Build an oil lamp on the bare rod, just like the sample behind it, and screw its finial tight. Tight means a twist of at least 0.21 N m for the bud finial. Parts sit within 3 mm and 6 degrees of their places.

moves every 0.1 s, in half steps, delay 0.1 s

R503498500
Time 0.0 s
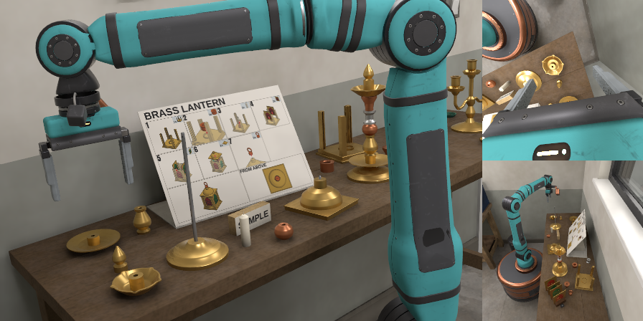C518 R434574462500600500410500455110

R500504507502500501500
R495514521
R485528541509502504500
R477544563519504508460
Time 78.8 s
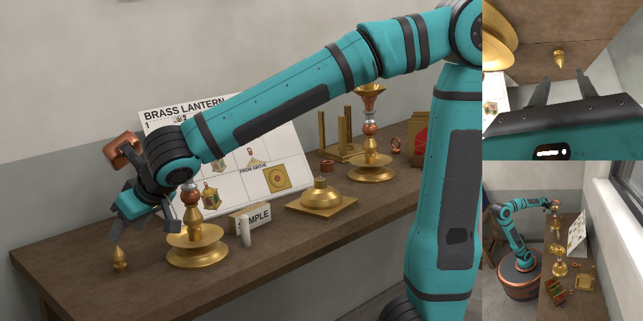C518 R436610494447574541438500421050

R495526507
hold
hold
hold
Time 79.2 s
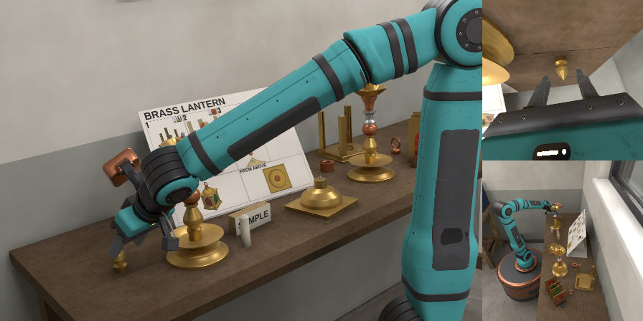C518 R434617496447574542438500422050

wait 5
R504496501
hold
hold
hold
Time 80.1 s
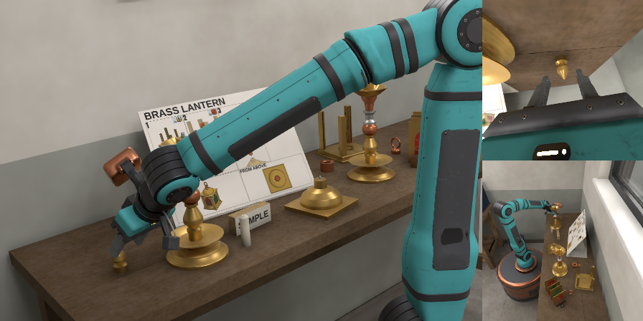C518 R434617496447574542438500422050

R495508507
R489518512
R482528519
R480530518
R480530518
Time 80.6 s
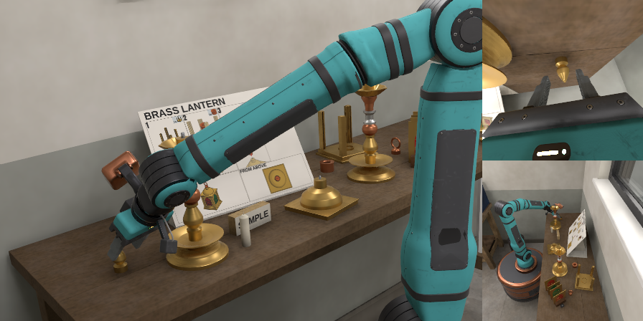C518 R433619498447574542438500422050

R484526516
R489518512
R493512507
hold
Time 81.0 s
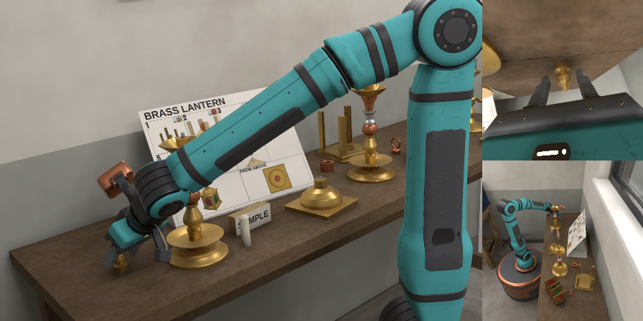C518 R429625501448574542438500422050

hold
R503498500
R503498500500500500460
R502498501500500500460
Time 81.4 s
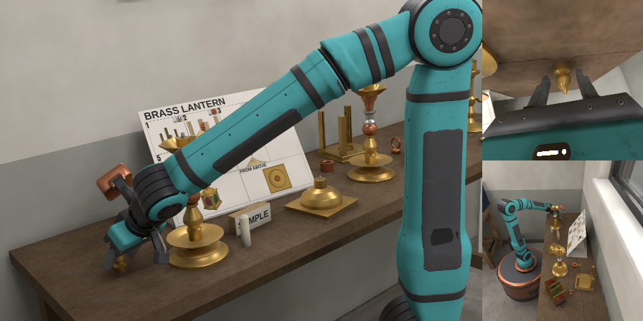C518 R428626502447574542438500422050

R502498501500500500460
hold
R501498498
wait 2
R502476497
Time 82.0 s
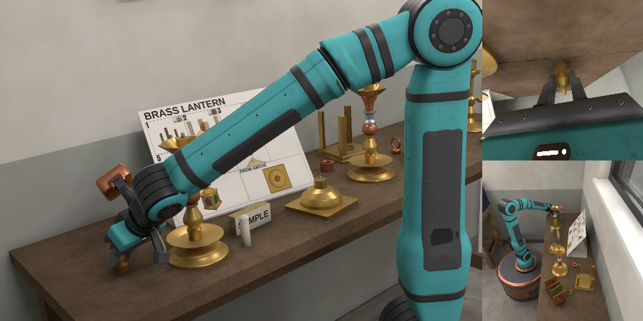C518 R428626502448574542438500422027

R503450495
R508416489
R512394479500498500500
R513378472500496500500
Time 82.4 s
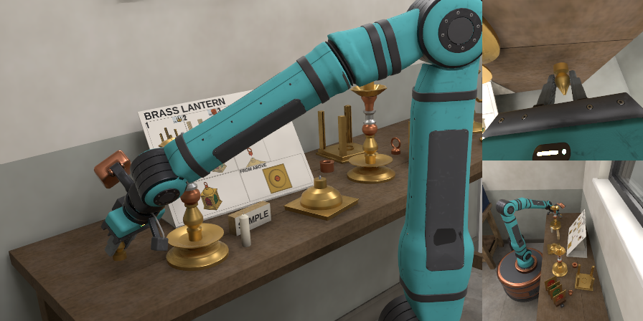C518 R428619501448574542438500422027

R515370469500494500500
R516368470500492500500
R521368471500492500500
R528368481499490502500
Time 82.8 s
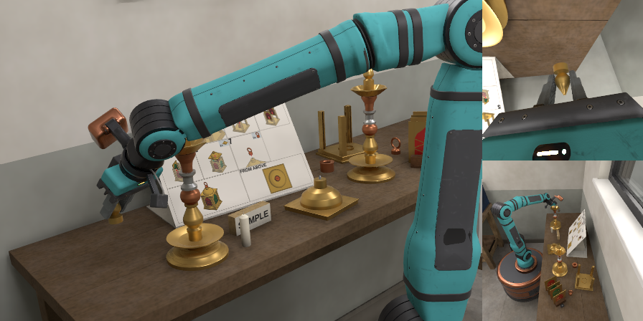C518 R431594495446575539441500419027

R537370492499488502500
R549376510500486503500
R560384523502484501500
R572396537502482501500
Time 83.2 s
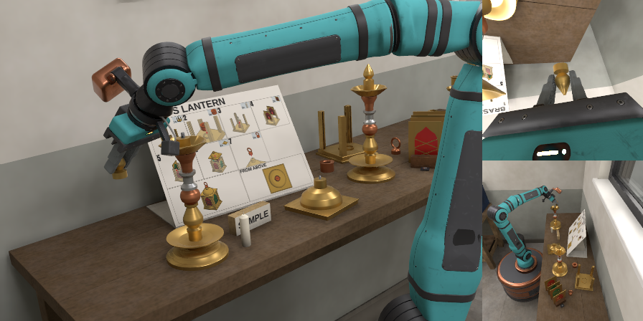C518 R438572495443574535447500415027

R581408548500482500500
R585428553500482500500
R582446554500484500500
R581472545502486501500
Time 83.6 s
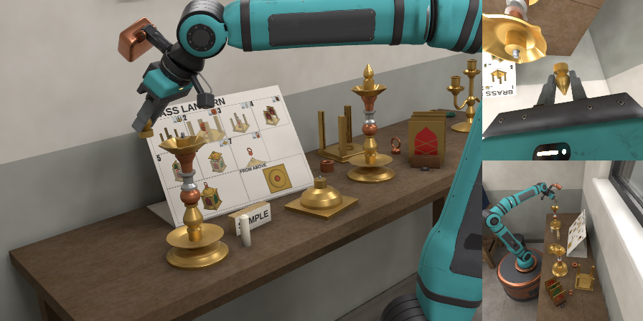C518 R450557502440574529457499410027

R577494533
R563510518500496500500
R543518509
R522514503
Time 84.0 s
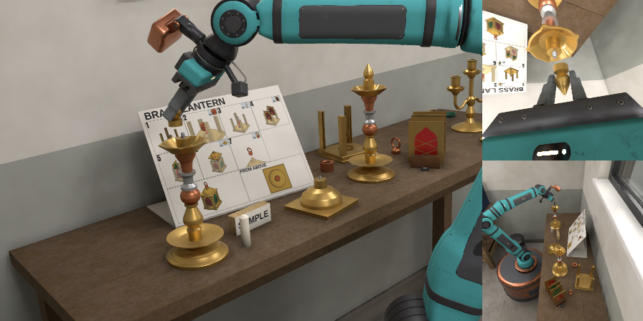C518 R465555509437574524463499407027

hold
hold
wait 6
R500500497
hold
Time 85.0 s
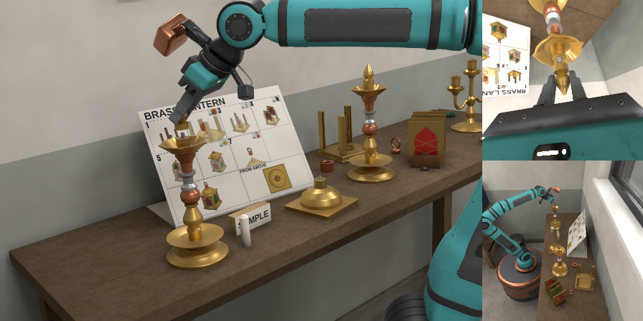C518 R467557510438574524463499407027

hold
hold
R501500496
R501504496
R501506496
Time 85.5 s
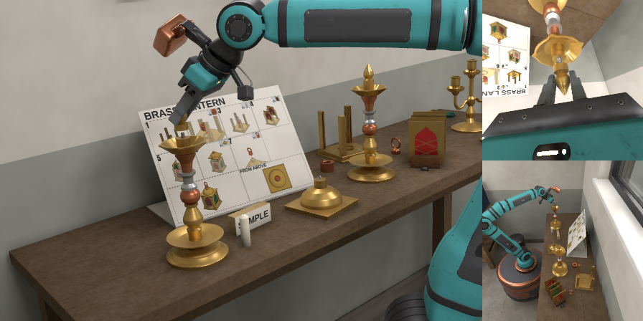C518 R466557510438574524463499407027

R501506498
R501506498
R501508498
R501508498
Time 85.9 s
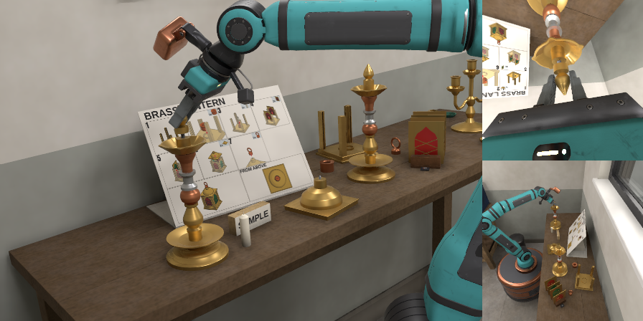C518 R466559510438574524463499407027

R500508497
R500504497
hold
hold
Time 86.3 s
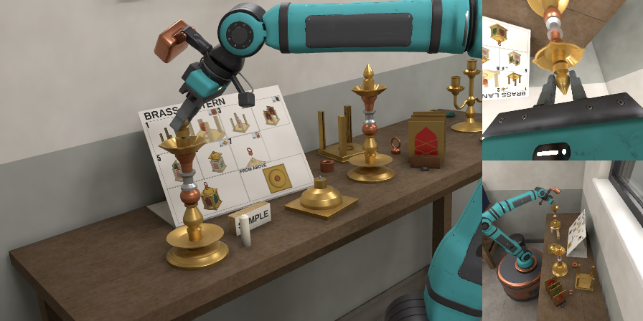C518 R467560510438574525463500407027

R500502497500500500519
hold
hold
hold
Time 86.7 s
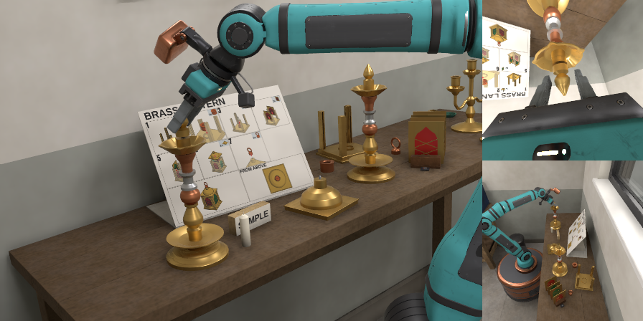C518 R467561509438574525463500407046

R501498498500498497500
R501500498497496490500
R500502497494490484500
R501506496490486476500
R501506496489484470500
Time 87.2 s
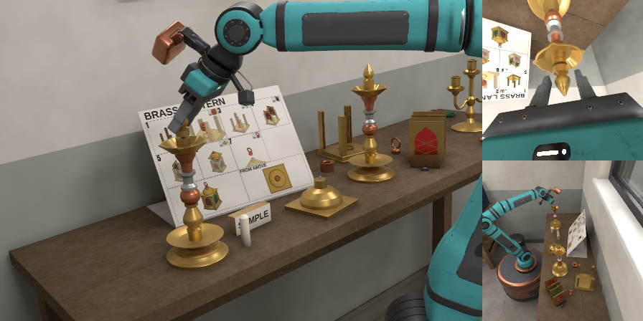C518 R467561509441578522465500406046

R502506497490484466500
R502506497490484466500
R502506497491484464500
R502506497491484464500
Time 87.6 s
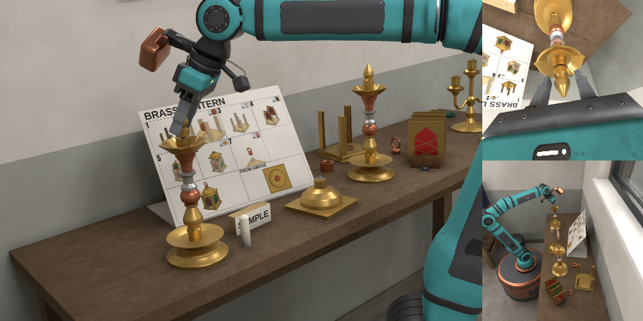C518 R467562509456589512475500403046

R504504498494482464500
R504504498494482464500
R506504499494482464500
R506502499496484465500
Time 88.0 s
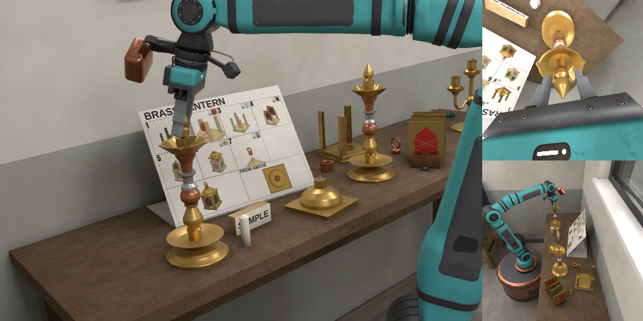C518 R467563509473596504484500401046

R506502499497484463500
R504500498499464470500
R504500498501428481500
R504498498502396494500
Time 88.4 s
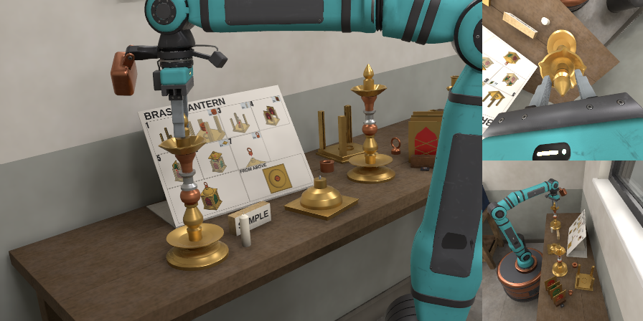C518 R468564509497600500499500400046

R504498498500380500500
R503498500500378500500
R503498500498378499500
R503498500500378500500
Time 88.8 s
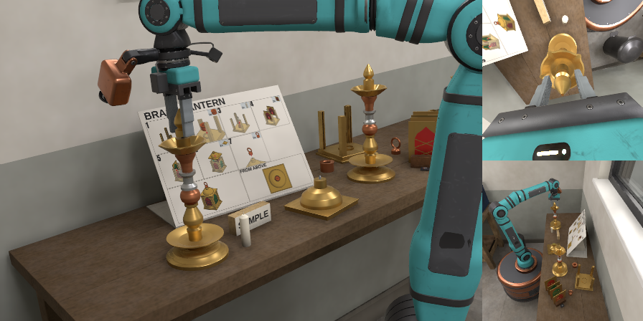C518 R468564509500600500563500422046

R503498500500378500500
R501498498500378500500
R501498498498378499500
R501498498498376499500
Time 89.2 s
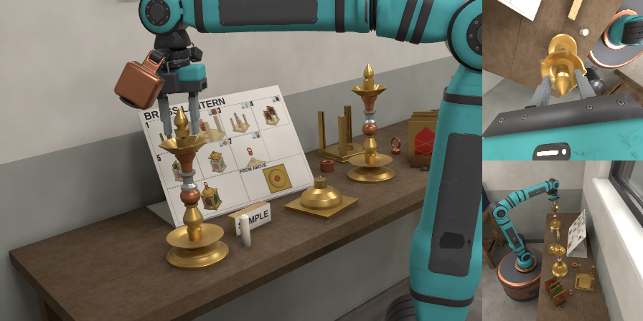C518 R468564509500600500598500479046

R503498500500376500500
R503498500500398500500
R503498500500434500500
R501498498500470500500
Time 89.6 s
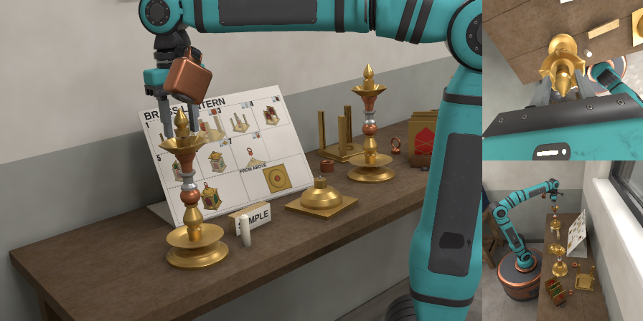C518 R468564509500600500585500553046

hold
hold
hold
hold
hold
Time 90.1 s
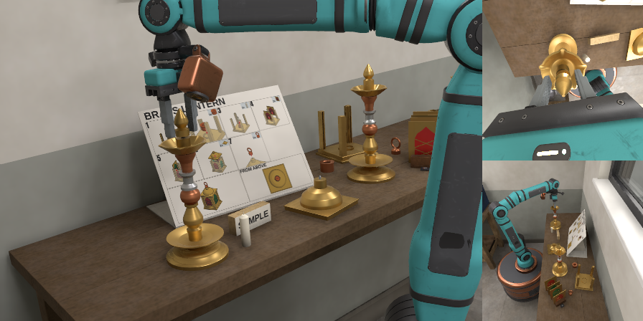C518 R468564509500600500572500570046

hold
R503498500
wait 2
R504498498500500500491
R507498497500500500460
R507498497500500500463
R504498498
